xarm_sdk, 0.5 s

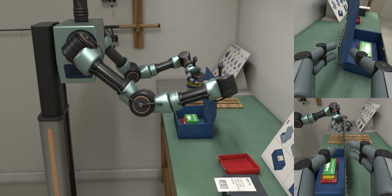R 626 -118 265, 0 98 -21, 100 0 2, 25, tips 0 -22 146, 12 20 146, -12 20 146. L 621 172 182, 25 -91 -34, -97 -26 -1, 25, tips 0 21 146, 12 -20 147, -12 -21 147. Base. Camera 319 -1524 664, 1 95 -31, 100 -2 -2
right.set_servo_cartesian([625.5, -117.8, 265.0, 174.8, -78.0, 95.0])
right.set_gripper_position(166)
right.move_thumb(0.0, -21.6, 145.7)
right.move_index(11.5, 20.1, 146.3)
right.move_middle(-11.5, 20.2, 146.2)
left.set_servo_cartesian([620.9, 172.1, 182.0, -177.5, -70.0, -77.3])
left.set_gripper_position(167)
left.move_thumb(0.0, 21.4, 145.5)
left.move_index(11.5, -20.2, 146.9)
left.move_middle(-11.5, -20.9, 146.6)
base.move(0.0, 0.0, 0.0)

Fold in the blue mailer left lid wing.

right.set_servo_cartesian([626.1, -101.5, 261.7, 174.2, -77.9, 95.6])
right.set_gripper_position(169)
right.move_thumb(0.0, -21.9, 145.8)
right.move_index(11.5, 20.4, 146.4)
right.move_middle(-11.5, 20.5, 146.3)
left.set_servo_cartesian([626.3, 155.7, 177.4, -177.4, -70.0, -77.4])
left.set_gripper_position(168)
left.move_thumb(0.0, 21.2, 145.7)
left.move_index(11.5, -19.9, 146.8)
left.move_middle(-11.5, -21.3, 146.8)
base.move(0.1, 0.0, 0.0)
